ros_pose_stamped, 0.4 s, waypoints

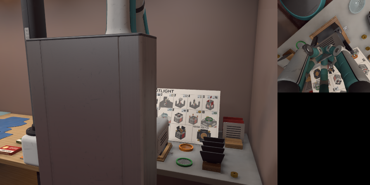R 388 49 1020, 0 0 -100, 100 0 0, 9, tips 0 -10 145, 11 -3 147, 7 12 147, -7 12 147, -10 -3 148. Base. Camera -491 -257 1262, 92 35 -17, 36 -93 -1
pose: {position: {x: 0.3875, y: 0.0493, z: 1.0199}, orientation: {x: 0.708, y: 0.706, z: 0.000, w: 0.002}}
gripper: {position: 0.0094}
thumb: {thumb_x: 0.0000, thumb_y: -0.0098, thumb_z: 0.1448}
index: {index_x: 0.0110, index_y: -0.0031, index_z: 0.1471}
middle: {middle_x: 0.0072, middle_y: 0.0120, middle_z: 0.1469}
ring: {ring_x: -0.0075, ring_y: 0.0124, ring_z: 0.1470}
little: {little_x: -0.0104, little_y: -0.0025, little_z: 0.1476}
base: {forward: 0.0000, left: 0.0000, turn_left: 0.000}

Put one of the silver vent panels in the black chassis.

pose: {position: {x: 0.3869, y: 0.0502, z: 1.0104}, orientation: {x: 0.715, y: 0.700, z: 0.003, w: 0.004}}
gripper: {position: 0.0000}
thumb: {thumb_x: 0.0000, thumb_y: -0.0070, thumb_z: 0.1438}
index: {index_x: 0.0080, index_y: 0.0019, index_z: 0.1451}
middle: {middle_x: 0.0042, middle_y: 0.0061, middle_z: 0.1442}
ring: {ring_x: -0.0052, ring_y: 0.0071, ring_z: 0.1444}
little: {little_x: -0.0065, little_y: 0.0025, little_z: 0.1446}
base: {forward: 0.0002, left: 0.0000, turn_left: 0.000}
